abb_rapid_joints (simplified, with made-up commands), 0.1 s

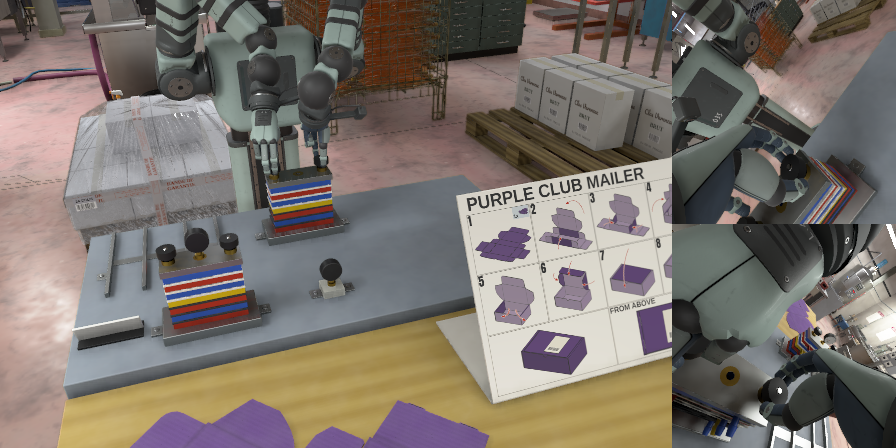R joints 157 -5 49 127 48 -9 44, 421 -53 169, 0 -1 -100, 96 -29 0, 31, tips 14 17 104, 20 60 105, 5 61 105, -9 36 47. L joints 135 -7 21 82 -21 -90 -141, 421 54 171, 1 1 -100, 99 -10 0, 32, tips 14 -17 105, 20 -60 105, 5 -62 105, -8 -36 47. Torso joints 666. Base. Camera 1526 -209 648, -84 22 -49, 28 96 -4
T_ROB_R: MoveAbsJ [156.7,-4.8,49.3,126.6,47.7,-8.6,43.9], v10, fine, tool0;
T_ROB_R: g_MoveTo 30.8;
T_ROB_R: Set_thumb [13.7,17.0,104.2];
T_ROB_R: Set_index [19.7,60.0,105.0];
T_ROB_R: Set_middle [5.0,60.8,105.2];
T_ROB_R: Set_ring [-8.8,35.7,46.7];
T_ROB_L: MoveAbsJ [135.4,-7.3,21.3,81.5,-21.3,-89.6,-141.0], v10, fine, tool0;
T_ROB_L: g_MoveTo 31.7;
T_ROB_L: Set_thumb [13.5,-16.5,104.6];
T_ROB_L: Set_index [20.3,-60.2,105.2];
T_ROB_L: Set_middle [5.2,-61.5,105.4];
T_ROB_L: Set_ring [-8.3,-36.0,46.9];
Set_torso [666.4];
Set_base [0.0,0.0,0.0];

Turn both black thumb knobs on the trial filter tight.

T_ROB_R: MoveAbsJ [155.6,3.4,47.5,130.7,41.9,0.6,26.3], v400, fine, tool0;
T_ROB_R: g_MoveTo 40.1;
T_ROB_R: Set_thumb [12.4,12.0,104.1];
T_ROB_R: Set_index [19.6,65.0,105.0];
T_ROB_R: Set_middle [5.0,64.4,105.2];
T_ROB_R: Set_ring [-8.8,33.6,51.8];
T_ROB_L: MoveAbsJ [134.7,4.3,27.9,87.4,-11.6,-79.8,-124.9], v500, fine, tool0;
T_ROB_L: g_MoveTo 37.7;
T_ROB_L: Set_thumb [12.5,-14.2,104.6];
T_ROB_L: Set_index [20.3,-64.8,105.2];
T_ROB_L: Set_middle [5.2,-64.4,105.4];
T_ROB_L: Set_ring [-8.2,-33.9,52.5];
